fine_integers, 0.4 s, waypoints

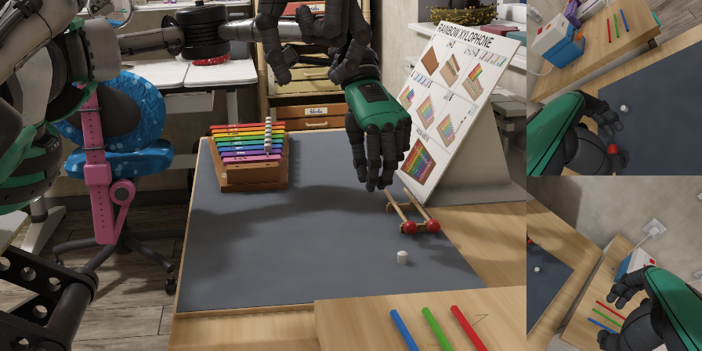R 505 -261 299, 0 0 -100, 100 0 0, 36, tips 15 21 124, 24 73 125, 6 72 125, -10 40 66, -21 39 60. L 613 -1 101, 0 0 -100, -29 96 0, 24, tips 15 -27 124, 23 -66 125, 7 -66 125, -10 -40 66, -21 -39 59. Camera 434 -939 403, 3 96 -29, 100 -4 -5
50490,-26089,29900,22211,22209,-14,3618,1522,2116,12407,2368,7259,12511,603,7209,12485,-994,3992,6638,-2145,3948,5957,61252,-138,10111,4573,-31047,-55,2387,1476,-2729,12436,2338,-6619,12535,664,-6614,12511,-981,-4044,6580,-2126,-3887,5936

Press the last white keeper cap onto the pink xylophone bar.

50490,-26099,29871,22221,22219,-3,3616,1524,2169,12426,2364,7194,12521,600,7180,12508,-998,3997,6599,-2101,3968,5973,63303,-9177,6585,36,-31472,40,2328,1499,-2768,12409,2337,-6624,12534,667,-6619,12508,-983,-4043,6580,-2065,-3897,5868
